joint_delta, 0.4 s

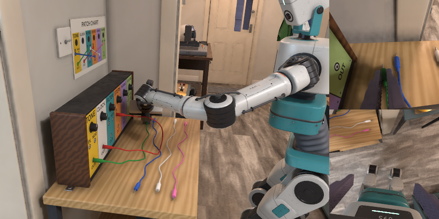R joints 157 1 -108 69 -23 104 -115, 304 28 427, 0 0 -100, 0 -100 0, 128. L joints 61 52 -64 72 110 -57 -57, 615 250 18, 35 -63 -70, -87 -49 0, 11. Torso joints 327. Camera 27 1216 499, 43 -83 -35, -88 -47 4

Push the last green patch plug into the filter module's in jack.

L492691487777377621824489
